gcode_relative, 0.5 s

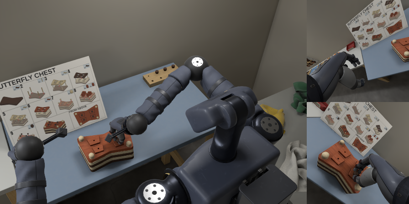R 457 125 108, 6 1 -100, 100 1 6, 9, tips 15 33 124, 24 57 126, 6 57 125, -10 43 56, -22 42 51. L 420 450 252, 0 0 -100, -100 -10 0, 50, tips 15 -14 124, 23 -79 126, 6 -80 125, -10 -41 66, -21 -39 59. Base. Camera -297 500 1147, 57 -42 -71, -58 -81 1

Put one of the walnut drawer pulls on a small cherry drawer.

T1 G91 G1 X3.1 Y-0.1 Z14.9 A-0.7 B2.8 C-0.1 S26.6
T1 M100 (thumb) -0.2 -16.5 1.4
T1 M100 (index) 1.3 16.3 1.3
T1 M100 (middle) 0.0 14.1 1.3
T1 M100 (ring) 0.1 -0.5 1.9
T1 M100 (little) -0.3 -1.0 1.0
T2 G91 G1 X0.0 Y0.0 Z0.0 A0.0 B0.0 C0.0 S49.9
